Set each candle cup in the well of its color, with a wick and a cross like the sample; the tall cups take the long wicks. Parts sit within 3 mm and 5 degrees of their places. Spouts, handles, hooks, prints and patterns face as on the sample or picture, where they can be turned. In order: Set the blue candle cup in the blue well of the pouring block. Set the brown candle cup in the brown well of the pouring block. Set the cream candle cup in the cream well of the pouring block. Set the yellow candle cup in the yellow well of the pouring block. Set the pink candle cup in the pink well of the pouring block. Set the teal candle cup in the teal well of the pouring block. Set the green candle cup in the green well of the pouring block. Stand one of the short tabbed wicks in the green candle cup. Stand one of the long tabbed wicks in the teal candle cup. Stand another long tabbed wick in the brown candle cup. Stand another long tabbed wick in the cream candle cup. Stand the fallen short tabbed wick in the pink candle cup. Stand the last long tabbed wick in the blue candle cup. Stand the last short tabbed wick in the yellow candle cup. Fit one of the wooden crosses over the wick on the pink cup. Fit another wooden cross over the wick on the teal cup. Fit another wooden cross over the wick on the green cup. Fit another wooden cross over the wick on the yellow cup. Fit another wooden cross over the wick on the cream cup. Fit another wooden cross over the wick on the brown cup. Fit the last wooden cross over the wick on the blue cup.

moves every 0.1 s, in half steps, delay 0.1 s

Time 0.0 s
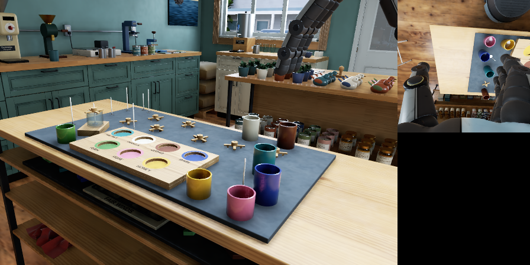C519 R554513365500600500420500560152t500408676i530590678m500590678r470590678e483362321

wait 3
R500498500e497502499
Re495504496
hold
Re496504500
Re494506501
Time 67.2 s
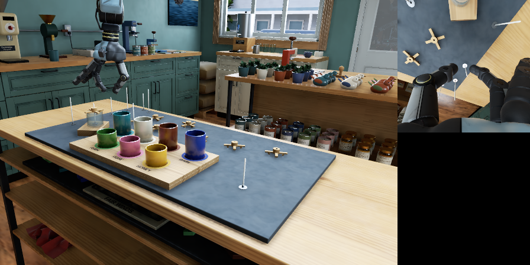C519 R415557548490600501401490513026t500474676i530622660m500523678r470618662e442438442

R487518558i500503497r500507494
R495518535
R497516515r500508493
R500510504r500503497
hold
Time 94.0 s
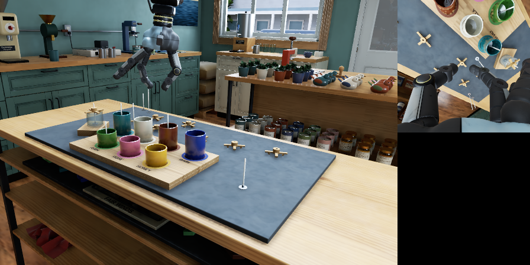C519 R467543498489599499401489500026t500474676i530624657m500523678r470625657e465423396

R468510610
R468508610
R467508608
R467508608
R467508608
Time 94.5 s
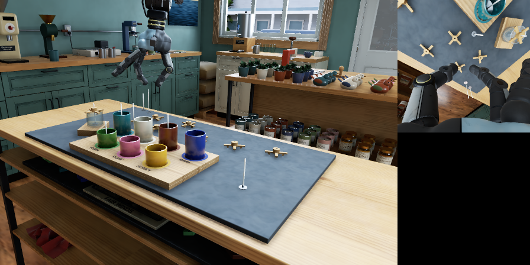C519 R459546526489599499401489500026t500474676i530624657m500523678r470625657e462435419

R468508610
R468508610
R468510610
R467510608
R469512607503500498500
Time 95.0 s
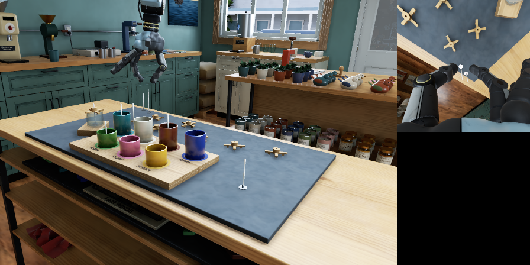C519 R451548554489599499401489500026t500474676i530624657m500523678r470625657e452451443

R472520596
R475530585
R482540565
R487546546
R495542524
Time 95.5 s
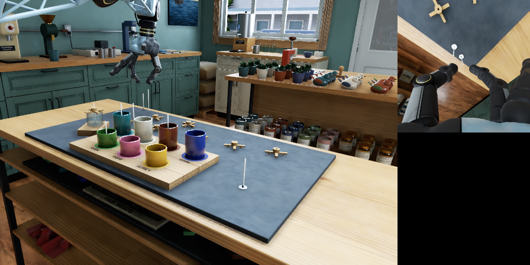C519 R444554577489599499401489500026t500474676i530624657m500523678r470625657e435472464

R499530510
R502516503
hold
hold
hold
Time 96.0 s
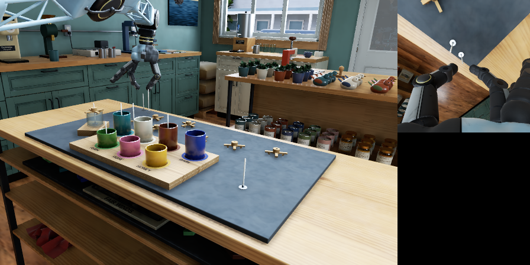C519 R443561581489599500401489500026t500474676i530624657m500523678r470625657e431479467

hold
hold
R499510498t500502500m500497500
R496522498t500505500m500494500
R496534498
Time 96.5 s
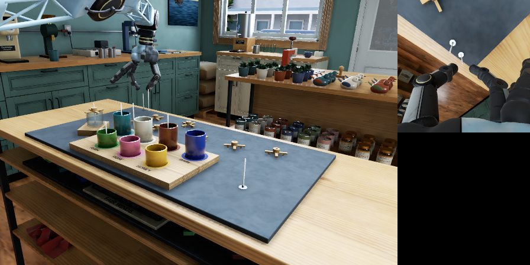C519 R443562580490599500401490500024t500475676i530624657m500522678r470625657e431479467

R500538500501498502500t500505500m500494500
R500532500t500505500m500494500
R500522500t500505500m500494500
R499510498t500505500m500494500
Rt500505500m500494500
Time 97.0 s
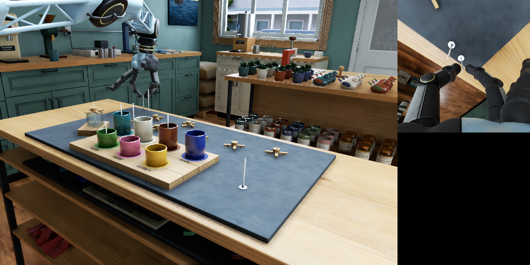C519 R443570580489599500401489500007t500482676i530624657m500513679r470625657e432483467

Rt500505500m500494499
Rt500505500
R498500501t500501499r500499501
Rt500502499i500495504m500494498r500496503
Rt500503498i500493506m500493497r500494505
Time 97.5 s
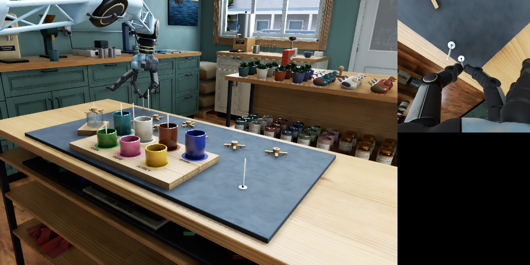C519 R443570580489599500401489500000t500486676i530624657m500509679r470624657e433483467

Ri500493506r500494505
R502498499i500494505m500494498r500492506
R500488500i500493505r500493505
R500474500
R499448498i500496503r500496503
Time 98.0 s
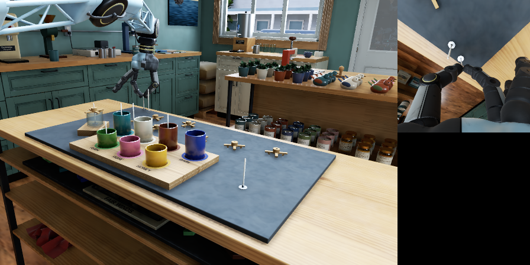C519 R443569580489599500401489500000t500486676i530614665m500508679r470614665e433483467

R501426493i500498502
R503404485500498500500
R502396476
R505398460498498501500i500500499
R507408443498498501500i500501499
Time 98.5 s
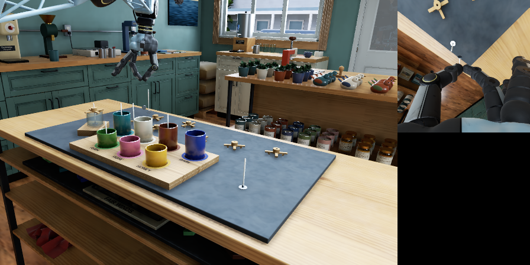C519 R443548577489599501401489499000t500487675i530611668m500507678r470611668e435470463

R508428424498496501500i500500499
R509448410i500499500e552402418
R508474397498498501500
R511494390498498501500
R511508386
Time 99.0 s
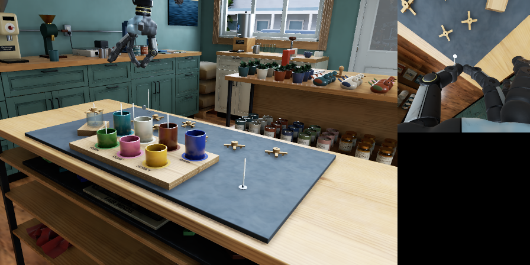C519 R444534556490599500401490496000t500487675i530610668m500507678r470611668e447446445

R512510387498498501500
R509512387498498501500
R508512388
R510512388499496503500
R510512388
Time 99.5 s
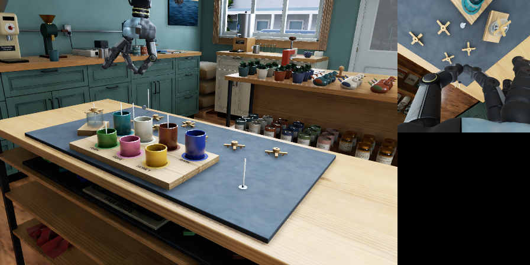C519 R446536527490600500401490494000t500487675i530610668m500507678r470611668e456429421

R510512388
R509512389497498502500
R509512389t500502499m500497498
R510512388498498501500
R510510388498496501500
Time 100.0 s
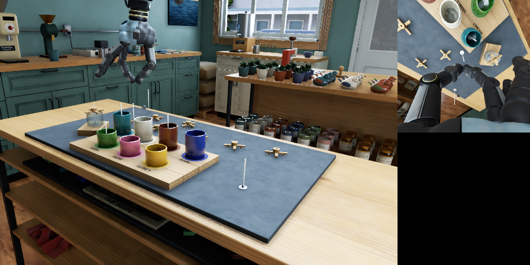C519 R449540499490599500401490492000t500487675i530610668m500507678r470611668e459417400

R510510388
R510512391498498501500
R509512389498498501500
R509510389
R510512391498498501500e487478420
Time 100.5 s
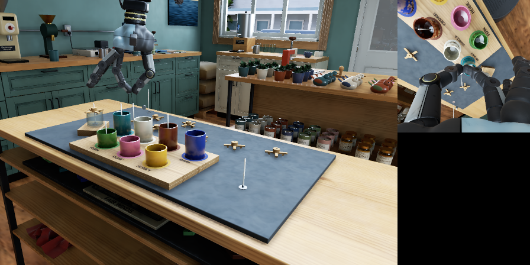C519 R451542471490599499401490490000t500487675i530610668m500507678r470611668e457408379

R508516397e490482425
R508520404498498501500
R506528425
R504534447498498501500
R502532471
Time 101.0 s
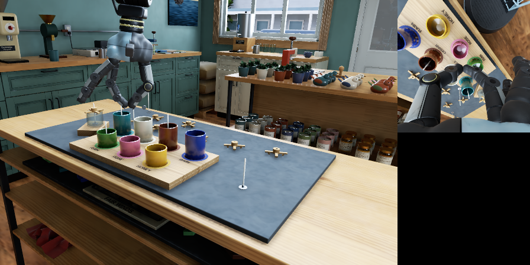C519 R453548447490599499401490488000t500487675i530610668m500507678r470611668e454403362

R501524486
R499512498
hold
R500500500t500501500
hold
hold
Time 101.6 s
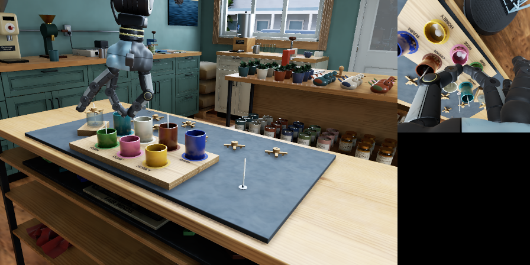C519 R453552445489599498401489488000t500487675i530610668m500507678r470611668e455404361

hold
R501500513t500500499i500501500m500498499r500501499
R501500530500498500500t500495500i500506496m500506500r500506496
R500500557t500489500i500510493m500514500r500512491
R497500580500496500500t500488501i500511491m500517501r500512490
R495498601i500509493r500508493
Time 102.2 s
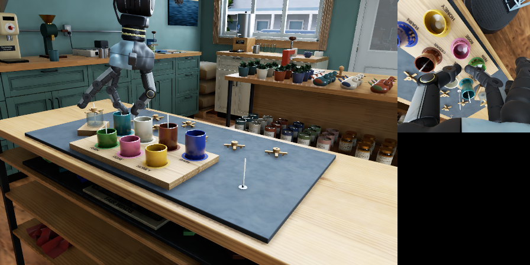C519 R453552453489599498401489487011t500481675i530617663m500515677r470619662e457406365

R495498613502496499500i500506495
R496498615t500498500m500502500
R496500615502496499500
R497500617m500499500
R497498617502496499500
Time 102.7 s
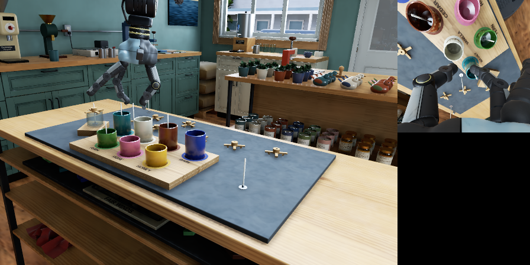C519 R452552481489599498402489483027t500474676i530624657m500524678r470624657e463416385

R497498617501496497500
R494498616502496499500
R495498618502496499500
R497498617502496499500
R496498615
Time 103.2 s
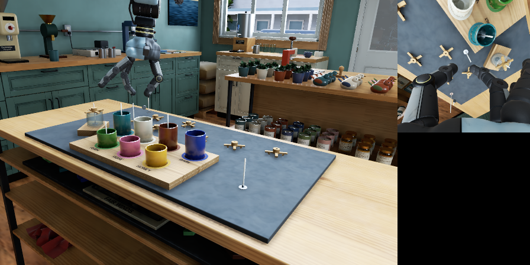C519 R451551511489599497403489480026t500474676i530625657m500523678r470624657e464428408

R494500616502496499500
R497498617
R497498617503496498500
R497498617502496496500
R496498615
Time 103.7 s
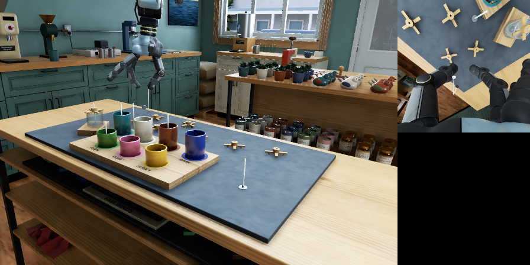C519 R451551540489599497403488477026t500474676i530625657m500523678r470624657e459443431

R495498613502496499500
R496500608
R498506591
R498512570502498496500
R499514542
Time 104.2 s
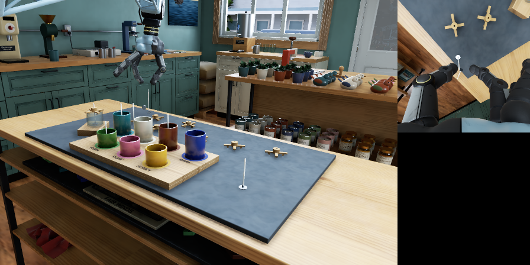C519 R450552566489599496404488475026t500474676i530625657m500523678r470624657e446463454

R500514521
R503510505502500499500
hold
hold
R500498500
